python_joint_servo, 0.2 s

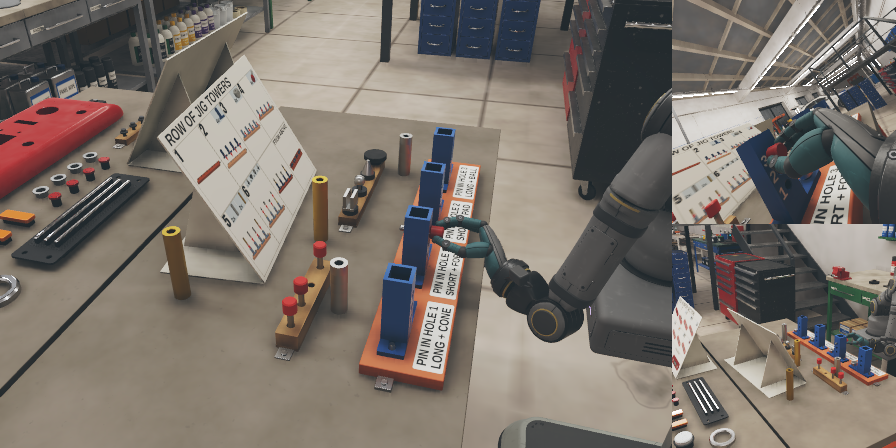R joints -68 44 -16 123 92 -93 59, 436 154 985, 100 -1 2, -2 -94 35, 14, tips 13 25 104, 18 52 105, 4 52 105. Torso joints 531. Base. Camera 376 973 1521, 23 -81 -54, -96 -28 0
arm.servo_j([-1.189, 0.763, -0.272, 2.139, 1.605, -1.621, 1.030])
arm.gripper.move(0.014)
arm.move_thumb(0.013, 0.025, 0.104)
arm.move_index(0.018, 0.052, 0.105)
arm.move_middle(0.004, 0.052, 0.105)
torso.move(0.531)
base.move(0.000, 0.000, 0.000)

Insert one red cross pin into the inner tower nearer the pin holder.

arm.servo_j([-1.189, 0.762, -0.272, 2.141, 1.605, -1.621, 1.032])
arm.gripper.move(0.017)
arm.move_thumb(0.013, 0.024, 0.104)
arm.move_index(0.018, 0.054, 0.105)
arm.move_middle(0.004, 0.053, 0.105)
